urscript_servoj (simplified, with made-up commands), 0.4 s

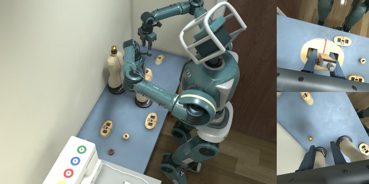R joints 98 61 -97 107 94 -90 -19, 440 -290 291, 0 -1 -100, -91 42 0, 38. L joints 95 -7 -104 65 -57 87 -113, 390 -100 258, -40 0 -92, 0 100 0, 30. Torso joints 426. Base. Camera 14 1032 1567, 21 -59 -78, -94 -34 0
right: servoj([1.7103, 1.0578, -1.6887, 1.8636, 1.6335, -1.5651, -0.3392])
right: rq_move(168)
left: servoj([1.6565, -0.1236, -1.8155, 1.1301, -0.9950, 1.5263, -1.9660])
left: rq_move(186)
set_torso([0.426])
set_base([0.000, 0.000, 0.0000])

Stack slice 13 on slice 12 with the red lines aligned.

left: servoj([1.6623, -0.1262, -1.8107, 1.1195, -0.9913, 1.5367, -1.9706])
left: rq_move(153)
set_base([0.000, 0.000, 0.0002])
